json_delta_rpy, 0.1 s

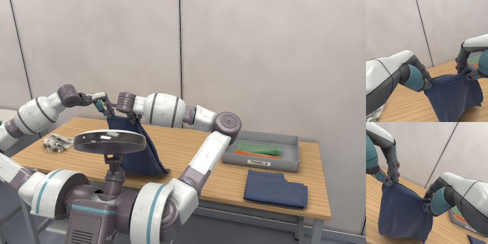R 652 127 1171, 34 17 -93, 94 -1 34, 4, tips 22 47 152, 30 72 154, 5 71 154. L 659 268 1192, 33 -35 -88, -94 1 -35, 0, tips 21 -47 155, 30 -67 156, 6 -67 155. Base. Camera -714 -531 1799, 88 26 -40, 27 -96 -2

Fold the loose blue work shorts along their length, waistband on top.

{"right": {"position": {"x": -3.2, "y": 0.2, "z": -7.0}, "rotation": {"roll": -0.1, "pitch": 0.6, "yaw": 0.0}, "grip": 0.00}, "left": {"position": {"x": -3.7, "y": 0.1, "z": -7.2}, "rotation": {"roll": 0.1, "pitch": 0.4, "yaw": 0.0}}}
